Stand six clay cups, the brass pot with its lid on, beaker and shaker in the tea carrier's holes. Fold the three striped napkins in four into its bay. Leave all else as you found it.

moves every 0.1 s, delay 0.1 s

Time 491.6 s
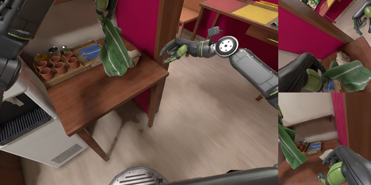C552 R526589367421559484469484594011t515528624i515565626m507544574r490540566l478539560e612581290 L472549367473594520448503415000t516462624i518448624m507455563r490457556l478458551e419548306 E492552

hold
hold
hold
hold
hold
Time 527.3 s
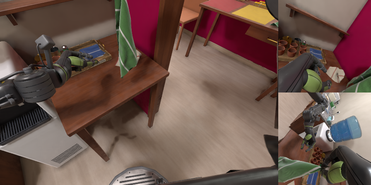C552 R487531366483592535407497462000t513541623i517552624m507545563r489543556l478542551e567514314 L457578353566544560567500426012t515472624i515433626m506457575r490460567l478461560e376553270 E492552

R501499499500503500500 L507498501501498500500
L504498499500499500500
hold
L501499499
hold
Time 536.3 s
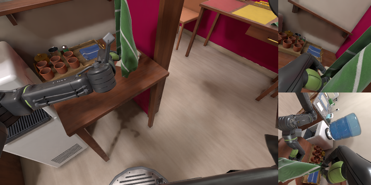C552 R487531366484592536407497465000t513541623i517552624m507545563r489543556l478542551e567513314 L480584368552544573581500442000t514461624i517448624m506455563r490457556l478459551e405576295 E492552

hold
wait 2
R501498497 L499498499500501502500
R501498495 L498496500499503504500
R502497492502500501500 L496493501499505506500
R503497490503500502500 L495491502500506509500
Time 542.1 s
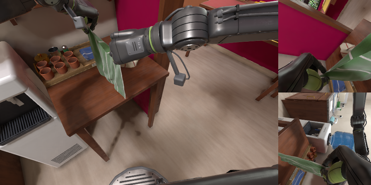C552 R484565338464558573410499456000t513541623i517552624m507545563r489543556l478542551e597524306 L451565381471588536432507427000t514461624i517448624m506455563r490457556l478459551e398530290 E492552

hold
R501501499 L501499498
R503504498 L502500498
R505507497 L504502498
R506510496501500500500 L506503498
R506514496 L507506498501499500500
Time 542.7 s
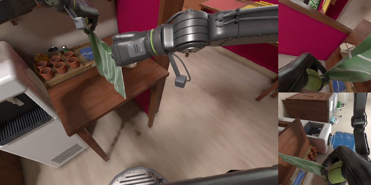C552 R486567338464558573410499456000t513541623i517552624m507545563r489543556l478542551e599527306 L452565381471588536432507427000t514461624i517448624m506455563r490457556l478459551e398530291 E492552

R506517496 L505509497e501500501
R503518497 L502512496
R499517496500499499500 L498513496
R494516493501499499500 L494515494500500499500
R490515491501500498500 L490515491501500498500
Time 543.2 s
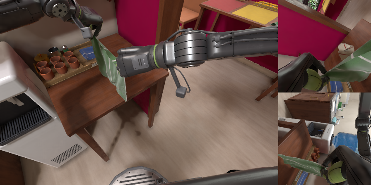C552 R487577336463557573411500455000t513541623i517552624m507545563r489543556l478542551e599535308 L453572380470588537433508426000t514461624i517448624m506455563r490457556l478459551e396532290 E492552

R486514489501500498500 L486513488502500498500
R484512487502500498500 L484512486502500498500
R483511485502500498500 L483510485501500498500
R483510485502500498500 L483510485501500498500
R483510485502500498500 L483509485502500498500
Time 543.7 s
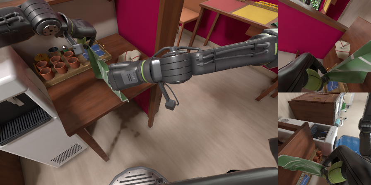C552 R479584330465557575411505455000t513541623i517552624m507545563r489543556l478542551e590542316 L445579374474588539433513426000t514461624i517448624m506455563r490457556l478459551e387538283 E492552

R483509485502500498500 L483509485502500498500
R483508485502500498500 L483507485502500497500
R482508484502500497500 L482508484502500497500e484507479
R482508484502500497500 L482508484502500498500e485504478
R483509485502500498500 L483508485502500498500e486506478
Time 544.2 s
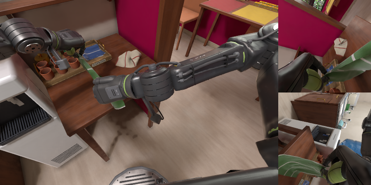C552 R470589322468555577411510455000t513541623i517552624m507545563r489543556l478542551e575546322 L436584366478588543434519427000t514461624i517448624m506455563r490457556l478459551e378542271 E492552

R485510486502500498500 L484510486501500498500
R486511487502500498500 L485512486501500498500
R486514488 L487513487
R487516488501500499500e475511503 L488515488501500499500
R488517488502500499500 L488516489
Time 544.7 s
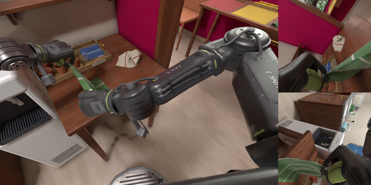C552 R461596316470554578411514456000t513541623i517552624m507545563r489543556l478542551e561552325 L428591359481587545435523428000t514461624i517448624m506455563r490457556l478459551e372547261 E492552

R489516489502500499500 L488517489501500499500
R490516490 L489515490
R491513492500500499500 L491512491501500499500
R495509494 L495508493
R497505495 L497505495
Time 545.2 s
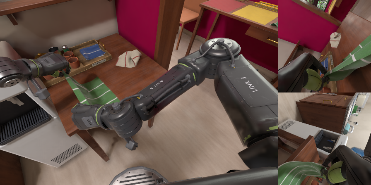C552 R455604311471554579412517456000t513541623i517552624m507545563r489543556l478542551e552558325 L421599354482587546435525428000t514461624i517448624m506455563r490457556l478459551e370550254 E492552

hold
hold
hold
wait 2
L502499500
hold
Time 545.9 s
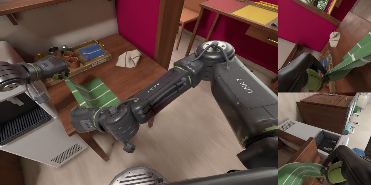C552 R455605310471554579412517456000t513541623i517552624m507545563r489543556l478542551e551559325 L421600354483587546435525428000t514461624i517448624m506455563r490457556l478459551e370551254 E492552

R502499500
L501498499
hold
hold
hold
R502500500500500501500 L503500501499500502500
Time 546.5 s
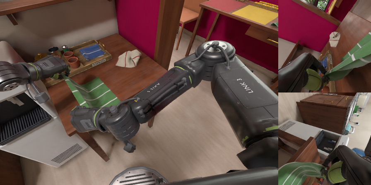C552 R455605310471554579412517456000t513541623i517552624m507545563r489543556l478542551e552559325 L421600354483587546435525428000t514461624i517448624m506455563r490457556l478459551e370551254 E492552

R504501502498500503500 L505501503497500503500
R508503506496500505500 L509503506495500506500
R510504509495500507500 L511506509494500508500
R512506511493500509500 L514508512492501510500
R513507512492500511500 L515509513491501512500
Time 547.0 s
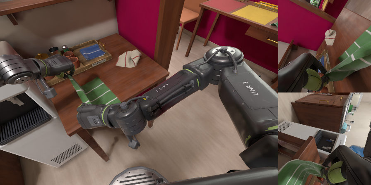C552 R458607314465557575411504455000t513541623i517552624m507545563r489543556l478542551e563565324 L425603358472588538433510427000t514461624i517448624m506455563r490457556l478459551e374549265 E492552

R513509513492500511500 L515511513490500512500
R513510512492499510500 L515512512491500512500
R512511512493499510500 L514512512491500511500e525493534
R512512512493500510500 L513513512491500511500e527494533
R512512512493500510500 L512514512492500511500e528496530
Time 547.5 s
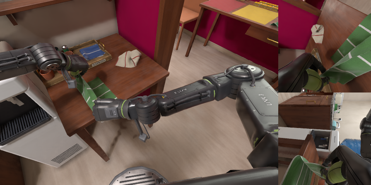C552 R464614320454559566412481456000t514541623i517552624m507545563r489543556l478542551e580576317 L431611365453586522433483427000t514462624i517448624m506455563r490457556l478459551e386546284 E492552

R511512512493500509500 L512516511492500511500
R510514510493500509500 L511515510492500511500
R509512509494500509500 L510513510492500510500
R509512508494500508500 L509514507493500509500
R507510507495500507500 L508512506495501507500
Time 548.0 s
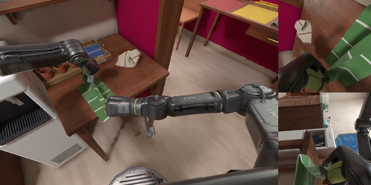C552 R468620326444559558417461460000t514541623i517552624m507545563r489543556l478542551e590587307 L435618370437577510439460432000t514462624i517448624m506455563r490457556l478459551e402546297 E492552

R505507505497500505500 L505508504496501505500
R503504503498500503500 L503505502497500504500
R501501501
hold
R500499499
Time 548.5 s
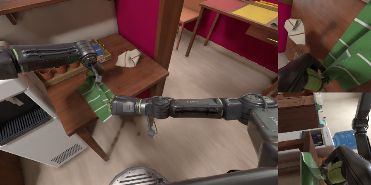C552 R470623328441558556419456461000t514540623i517551624m507545563r489543556l478542551e592591304 L437621371433574507442453434000t514462624i517448624m506455563r490457556l478459551e407547300 E492552

hold
hold
hold
R499499499 L499499499
hold
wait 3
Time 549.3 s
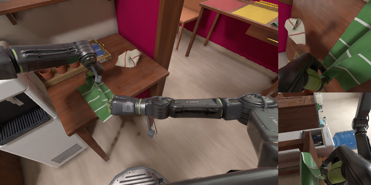C552 R469623328441558556419456461000t514540623i517551624m507545563r489543556l478542551e591591304 L437621371433574507441453434000t514462624i517448624m506455563r490457556l478459551e407547300 E492552

R501500500499500501500 L501500500500500501500
R501501501498500502500 L501502501499500502500
R503503502497500503500 L503504501497500503500
R504505503496500505500 L504506502496500504500
R505506504495500507500 L505508503495500506500
R505507505494500508500 L506509503495500507500
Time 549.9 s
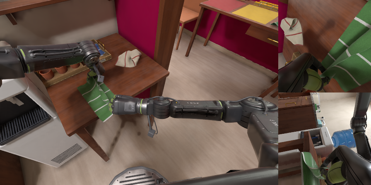C552 R471625329438558553422449464000t514540623i517551624m507545563r489543556l478542551e593596299 L438623372429571503444447436000t514462624i517448624m506455563r490457556l478459551e413550303 E492552

R505507505494500507500 L506508503495500507500
R504505503495500506500 L505506503496500506500
R503503502497500504500 L503504501497500504500
R502502501498500503500 L502502500498500502500
hold
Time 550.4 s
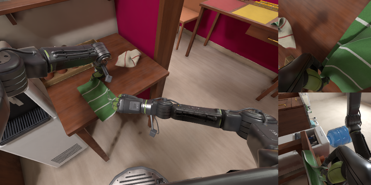C552 R472628331432555548428438469000t514540623i517551624m507545563r489543556l478542551e593601294 L439627374422563498451437441000t514462624i517448624m506455563r490457556l478459551e422553307 E492552

hold
R499499499
hold
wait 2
Rt503519492i503481491m500500501r500500501l501500501 Lt503478491i503519491m500500501r500501501l500500501
Rt505532482i506469480 Lt505465481i506531480
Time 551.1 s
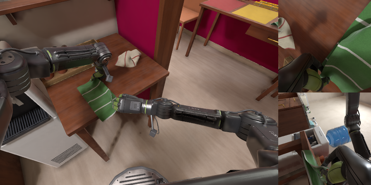C552 R473628331431555548429437470000t514540623i517551624m507545563r489543556l478542551e593601294 L440627374422563498450436441000t514462624i517448624m506455563r490457556l478459551e422553307 E492552

Rt505529485i506472483m500500502r500500502 Lt505468483i506528483m500500502r500501502
Rt503517493i503485492m500498504r500500503l501498502 Lt503481492i503516492m500499503r500500503l501501503
R500498499t501499500i499503500m500499508r500499503l501497504 L500498500t501499499i499498500m500500505r500501504l501503504
R501498499t501493502i499509502m500499504r500498507l500499504 L500497500t501505501i499492502m500501508r500502507l500501504
R502498499t501489502i498511501m500500502l500499503 L500497500t501508501i498489502
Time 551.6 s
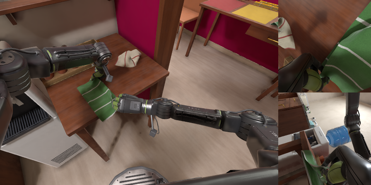C552 R473628331431555548429437469000t514539623i516555625m507544570r490541561l479539555e593601294 L440627374422563498451436441000t514462623i516446625m506455569r490459562l478461556e422553307 E492552

R503497500i499509501m500500502r500499505l500500502 L501496501i499491501m500501504r500501504l500500502
R504497500l500500502 L503496502t500505500m500500502r500500502
R506496501499500501500i500502500m500500502 L504495503t500502500l501500502
R508496501t500499500i499501500m500500502l501500502 L505495504t500502500i499498500m500500501
R509496501499501501500 L506494505t500501500
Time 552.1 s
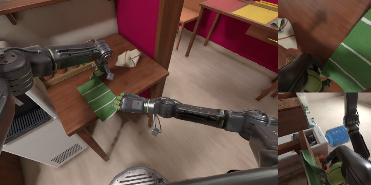C552 R476626332431555547429436470008t515530625i515563625m507544573r490540566l479539559e596600293 L442625376422563498450436441009t515470624i515437626m506456574r490460566l479460559e425553307 E492552

R510495500498502503500t500498500i500502500 L506493505t500502500i500498500l500501501
R511495498498502505500 L505491505501500499500
R512496497498504507500t500498500i500502500 L505489505502500499500t500502500i500498500
R512496496497506510500 L505488505502500498500
R512497495496507511500t500499500 L504487503502500498500t500502500i499498500e502491500
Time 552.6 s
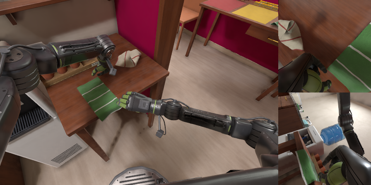C552 R482624332428549549435427478012t515528625i515565625m507544574r490540566l479539559e599605283 L445621379423564499450438440012t515472624i515435626m506456574r490460566l478461560e428552308 E492552

R511497494496507511500i500501500 L503487501504499497500i500499500
R508499494496507511500t501499500 L501486498506498496500i500498500
R504500495496507510500i500501500 L498487495508496495500
R502500495497506509500t500499500 L496485493510495495500t501501500
R500500495498505508500 L495486490511494494500
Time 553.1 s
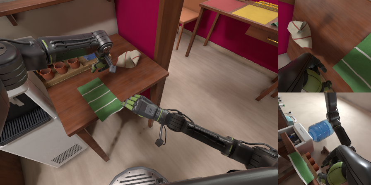C552 R486624330426539555448415491013t515527625i515566625m507544574r490540566l479539559e597615267 L445615379428569503449450430014t515474624i515433626m506456574r490460566l478461560e421546306 E492552

R499502495497505507500i500501500 L495485489512494493500t500502500i500499500
R498502495497506507500 L495485488513494493500t500501500
R498501495497506508500 L495485488513493494500t500501500i500498500
R498501496498505508500 L495486488512493494500t500501500
R498501496498504507500t500499500 L495487489511494493500
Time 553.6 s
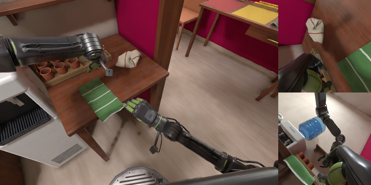C552 R486625328427532561460408500014t515527625i515567625m507544574r490540566l479539559e590622255 L443608373436576513453474416017t515475624i515431626m506456574r490460566l478461560e407541300 E492552

R499501496498504506500 L496488490510495494500t500501500
R499500497498504505500 L497490492508496496500
R499500497499502504500 L498493495505497498500
R500499498499501502500 L499496497503498499500
Le500496499
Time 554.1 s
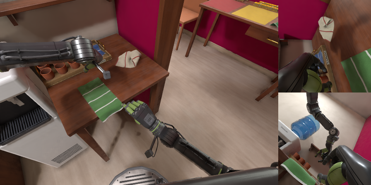C552 R485626327428528563468405505015t515526625i515567625m507544574r490540566l479539559e585625250 L442604370441579519457489410018t515476624i515431626m506456574r490460566l478461560e401541296 E492552

hold
hold
hold
R500500499i500501500 L500499497501499499500i500499500
R500500499500500501500t500499500 L501499493503498498500t500501500
R500501499500501502500 L501499488507497497500
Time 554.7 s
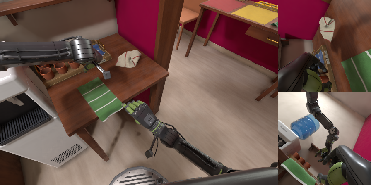C552 R485626327428528563468405505015t515526625i515568625m507544574r490540566l479539559e585625249 L442603370442579519458491410018t515476624i515430626m506456574r490460566l478461560e400540295 E492552

R500501499500501502500t500498500i499502500 L501500484509496496500t500502500i500498500
R500501498500502503500t500499500 L501501480511495495500
R500502498500502503500t500499500i500502500 L502502478513495494500t500502500
R500503498500502503500t500499500i500501500 L503501477514494494500
R500502499500501503500t500498500i500501500 L503501477513494494500t500502500i499499500
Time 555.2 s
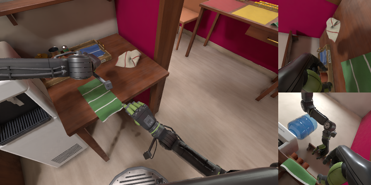C552 R486627327428525565473404506017t515524624i515570625m507544574r490540566l479539559e582626247 L443604361447579531466513407021t515478624i515428626m506456574r490460566l478461560e394545291 E492552

R500503499499501504500 L503501478513494494500e496511497
R500502499500502504500i500501500e490503492 L503502477514494494500t500502500i500498500
R501502498500502503500i500501500 L503502477514494494500
R500502498500502503500t500499500i500502500 L502502477513494494500t500502500i500498500
R500503498499502503500 L503502477513494495500
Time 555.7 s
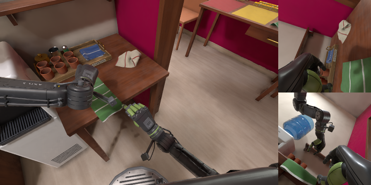C552 R486628327429521567479403508020t515523624i515571626m507544574r490540566l479539559e578628244 L445605349453576545479540411024t515480624i515426626m506456574r490460566l478461560e392553290 E492552

R500503499500501503500t500498500 L505503477514494495500t501502500i500498500
R501503499500501503500i500501500 L507506476514494494500t500501500
R501503499501501502500i500501500 L508509477513494494500t500503500i500497500e513525508
R500503499 L508508481510495496500t500502500e515520509
R500502499501500501500t501499500 L510507485507498496500e507533497
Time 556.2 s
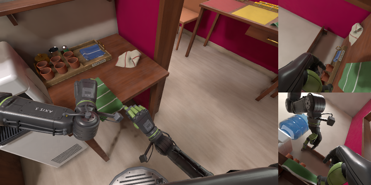C552 R486630326430517569484402508023t514521624i515573626m507544574r490540566l479539559e576628243 L448608338456568558494562422029t515483624i515423626m506456574r490460566l478461560e397565293 E492552

L508507488506498497500e497557478
R500501499t500499500 L504507489506497498500e497559472
R500502499501500501500t500499500i500501500 L504508486508496498500t500502500i500499500e503556471
R500503499 L510512480511495496500e511560466
R500504499501500501500t500499500i500502500 L513516475513494495500t500503500i500497500e517561461
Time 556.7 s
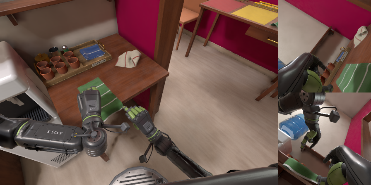C552 R486632326429515569486401507024t515520624i515574626m507544574r490540566l479539559e575629243 L452612331456563564503572431031t515484624i515422626m506456574r490460566l478461560e399595279 E492552

R501504499502500501500t500499500i500501500 L514516474514494494500i500498500e520552461
R500505499502500501500t500498500i500501500m500500501 L514517475515495494500t500503500i500497500e521543464
R500505500501500501500 L514517476514495495500e522535466
R499505501501500501500i500501500 L512517480512495495500t500503500i500497500e521528469
R497504503 L511518486510496496500e519522473
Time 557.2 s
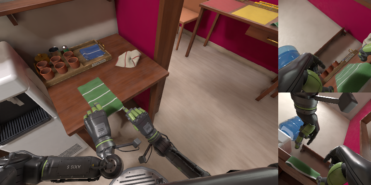C552 R485634326429512570487401504026t515518624i515575626m507544574r490540566l479539559e573629244 L459621318455551574518586452036t515488624i515418626m506456574r490460566l478461560e410617260 E492552

R495504505t500499500i500501500 L510520494507498497500t500502500i500498500e517517478
R494505507 L508522501503499498500e514513482
R494505508500500501500t500499500i500501500 L506522506t500502500i500498500e512511484
R494504508 L504520508e511509485
R495503506500500500500 L503515506500500500500e509507488
